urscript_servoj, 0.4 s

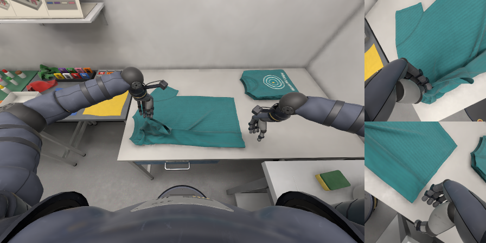R joints 81 75 -106 116 70 -62 42, 393 -338 981, -47 -3 -88, 88 7 -47, 44, tips 15 17 125, 21 76 125, 4 76 125, -12 77 122, -28 79 109. L joints 66 41 -77 103 65 -87 61, 476 152 1008, -49 0 -87, -87 0 49, 0, tips 12 -53 119, 21 -49 123, 2 -55 125, -12 -50 122, -27 -51 110. Torso joints 837. Base. Head 0 58. Camera 119 0 1533, 53 0 -85, 0 -100 0
servoj([1.4172, 1.3122, -1.8470, 2.0275, 1.2241, -1.0899, 0.7366]) # right
rq_move(139) # right
set_thumb([0.015, 0.017, 0.125]) # right
set_index([0.021, 0.076, 0.125]) # right
set_middle([0.004, 0.076, 0.125]) # right
set_ring([-0.012, 0.077, 0.122]) # right
set_little([-0.028, 0.079, 0.109]) # right
servoj([1.1460, 0.7160, -1.3511, 1.8043, 1.1319, -1.5155, 1.0570]) # left
rq_move(255) # left
set_thumb([0.012, -0.053, 0.119]) # left
set_index([0.021, -0.049, 0.123]) # left
set_middle([0.002, -0.055, 0.125]) # left
set_ring([-0.012, -0.050, 0.122]) # left
set_little([-0.027, -0.051, 0.110]) # left
set_torso([0.837])
set_base([0.000, 0.000, 0.0000])
set_head([-0.0014, 1.0127])

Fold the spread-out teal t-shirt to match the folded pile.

servoj([1.4173, 1.3124, -1.8469, 2.0283, 1.2232, -1.0902, 0.7373]) # right
servoj([1.1370, 0.7926, -1.3292, 2.0225, 1.1510, -1.5873, 1.1803]) # left
set_thumb([0.021, -0.078, 0.102]) # left
set_index([0.020, -0.032, 0.114]) # left
set_middle([0.004, -0.043, 0.120]) # left
set_ring([-0.012, -0.050, 0.121]) # left
set_base([0.000, 0.000, 0.0003])
set_head([-0.0014, 1.0110])
